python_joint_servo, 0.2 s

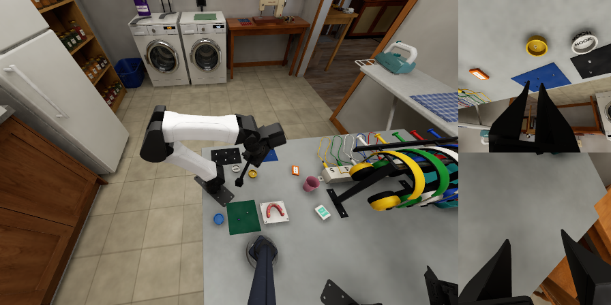R joints -46 -53 153 39 69 108, 281 -386 888, 69 -20 -70, 34 -76 55, 75. L joints 39 -35 135 58 110 38, 220 211 859, 49 4 -87, -5 100 2, 16. Camera -106 51 1397, 44 41 -80, 68 -73 0
right.servo_j([-0.810, -0.926, 2.663, 0.680, 1.198, 1.879])
right.gripper.move(0.075)
left.servo_j([0.688, -0.605, 2.356, 1.010, 1.923, 0.665])
left.gripper.move(0.016)

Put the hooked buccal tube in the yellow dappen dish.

finish()
